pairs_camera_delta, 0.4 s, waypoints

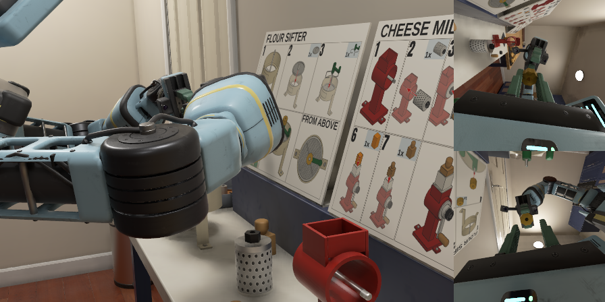R -48 -79 1025, -40 -5 92, -86 38 -35, 42. L -64 -83 1078, 33 20 -92, -23 -93 -28, 27. Base. Camera 388, -5 -98 -19

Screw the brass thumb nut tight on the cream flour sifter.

R: position x=-2 y=-4 z=+11 rotation rx=+4.1 ry=+3.4 rz=+7.4 | L: position x=+0 y=-2 z=-2 rotation rx=-1.0 ry=+0.0 rz=-0.3 grip=-27 | base forward=-1 left=+0 turn_left=+0.0
